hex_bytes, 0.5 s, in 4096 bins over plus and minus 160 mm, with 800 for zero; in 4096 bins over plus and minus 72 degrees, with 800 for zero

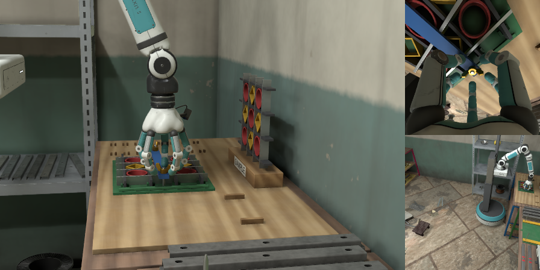R -91 341 1203, 1 100 0, 2 0 -100, 55, tips 0 -35 146, 34 -11 146, 21 28 147, -21 29 146, -33 -11 146. Base. Camera 414, 0 21 98, 100 -1 0

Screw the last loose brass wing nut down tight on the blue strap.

7F98068057FE7FB1B5A6C800800800800800800800800800800800800800800800800800800
